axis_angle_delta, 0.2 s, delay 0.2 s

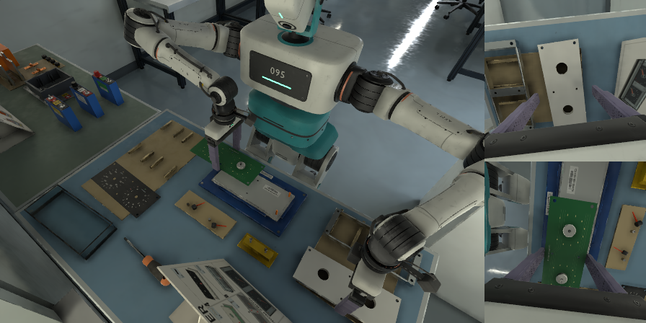R 314 -64 77, 0 -1 -100, 100 3 0, 100. L 435 431 60, 0 0 -100, 100 8 0, 128. Base. Camera 755 340 748, -52 -40 -76, -61 79 1

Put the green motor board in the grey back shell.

right position: 1.1 10.1 -0.3; rotation: 0.89 -0.33 0.32 1.1; gripper: 8.8
left position: 0.0 0.0 0.0; rotation: -0.99 0.16 0.01 0.1
base: 0.0 0.0 0.0
